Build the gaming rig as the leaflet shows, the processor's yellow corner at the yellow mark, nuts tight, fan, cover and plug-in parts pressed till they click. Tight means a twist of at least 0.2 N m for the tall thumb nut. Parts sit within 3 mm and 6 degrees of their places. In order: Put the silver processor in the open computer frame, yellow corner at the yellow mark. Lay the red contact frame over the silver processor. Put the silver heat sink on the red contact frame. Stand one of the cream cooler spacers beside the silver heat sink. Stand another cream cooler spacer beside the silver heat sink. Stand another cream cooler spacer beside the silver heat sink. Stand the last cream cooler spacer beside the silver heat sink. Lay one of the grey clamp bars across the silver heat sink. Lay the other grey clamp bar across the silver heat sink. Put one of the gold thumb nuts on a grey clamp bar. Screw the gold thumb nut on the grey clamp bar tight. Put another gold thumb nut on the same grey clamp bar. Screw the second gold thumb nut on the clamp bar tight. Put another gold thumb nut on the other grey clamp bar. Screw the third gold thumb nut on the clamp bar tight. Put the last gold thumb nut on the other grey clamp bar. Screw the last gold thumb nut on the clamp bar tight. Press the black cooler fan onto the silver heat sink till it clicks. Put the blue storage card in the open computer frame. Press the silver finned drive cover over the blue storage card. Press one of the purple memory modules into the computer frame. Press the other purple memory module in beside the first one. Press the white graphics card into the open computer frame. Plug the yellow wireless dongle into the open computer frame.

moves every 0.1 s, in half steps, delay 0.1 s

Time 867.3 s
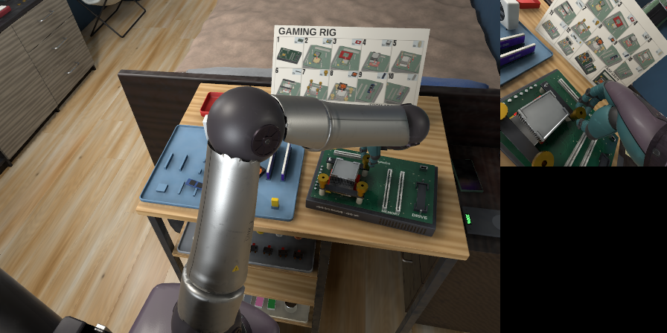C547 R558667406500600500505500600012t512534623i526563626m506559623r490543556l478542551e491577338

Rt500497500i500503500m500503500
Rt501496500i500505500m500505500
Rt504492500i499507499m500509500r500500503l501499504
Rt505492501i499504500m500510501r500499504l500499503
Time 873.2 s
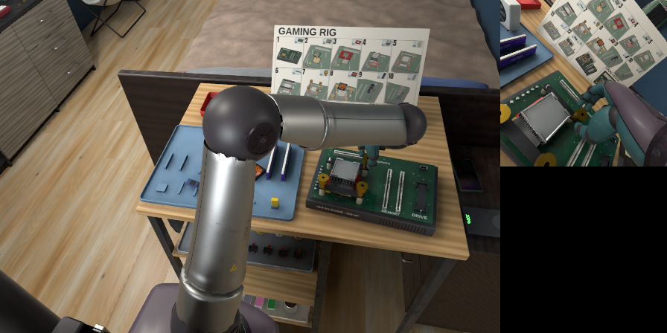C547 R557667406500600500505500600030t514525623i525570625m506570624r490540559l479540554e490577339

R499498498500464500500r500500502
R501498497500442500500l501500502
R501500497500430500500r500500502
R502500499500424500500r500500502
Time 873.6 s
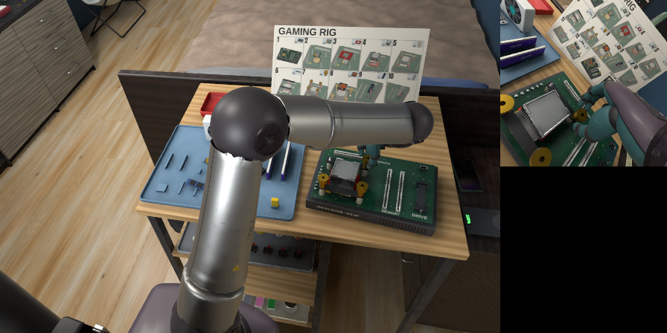C547 R557667406500600500489500599030t515525624i524569625m506569625r490540563l478539558e494578340

R500500500500424500500r500500502
R501500497501438502500r500500502
R501500497501462502500
hold
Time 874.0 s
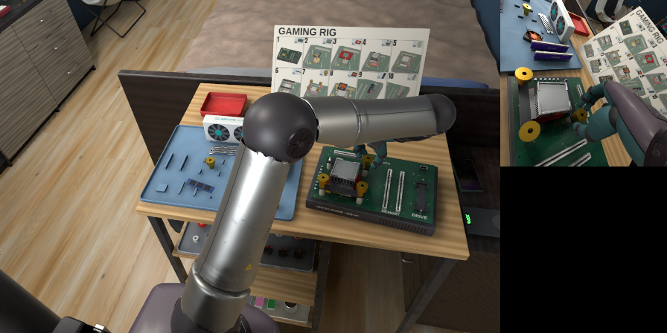C547 R557667406501600500449500586029t515525624i524569625m506569625r490540565l479539559e503584343

hold
hold
Rt500506500i500496501m500495501
Rt500512500i500490501m500489501
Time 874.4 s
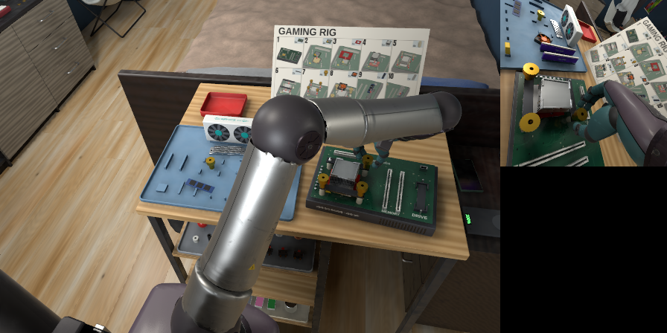C547 R558667406500600500443500582029t515525624i524569625m506569625r490540566l479539559e505585344

Ri500489500m500489500
Rt501508498i499496498m500497498
Rt503522491i498491495m499492494r500500497l500500498
Rt505534483i497486493m499486491
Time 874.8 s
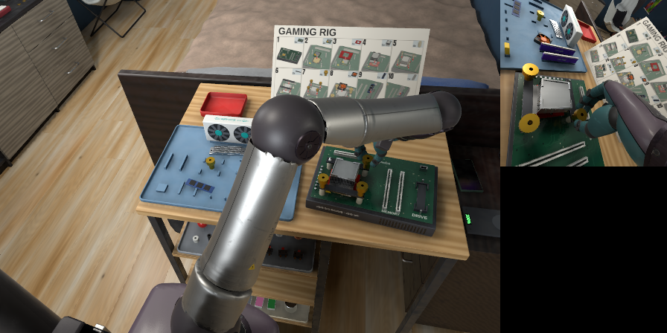C547 R558667406500600500443500582017t515531625i524563626m506563626r490540566l479539559e505585344

Rt505535483i497483494m499484492l501500497
Rt504528488i498485495m500486494r500500497
R497496499500502500500l501501498
R497496499500518500500t504531485i497483494m500484493r499500497l500500498
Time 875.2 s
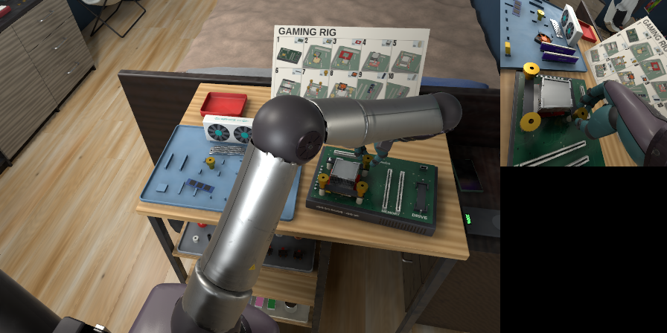C547 R558667406500600500443500582015t515533624i524563625m506563625r491540562l479539556e505585344

R497496499500536500500t504532485r499500497l500500498
R497496499500550500500t504533484i496483494l500500498e459476490
R497496499500556500500t506535482i497482493m498482492r500501497l500501498
R497496499500556500500l500501498
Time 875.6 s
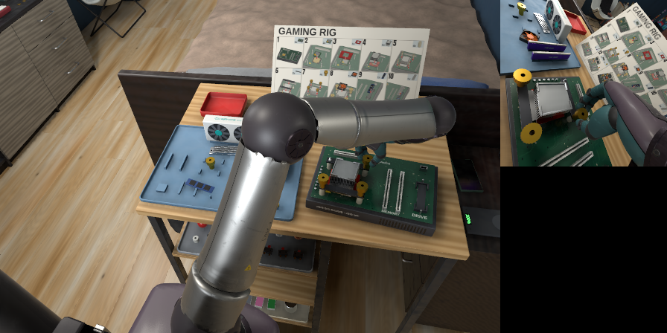C547 R557667406500600500460500592015t511533624i524562625m507563625r490540559l479540554e502583342

R500496500499558498500t510535482l500501498
R500496500501558497500t512535483r500501499
R500496500501556497500
R500496500502540499500t515535483r500501499l500501499
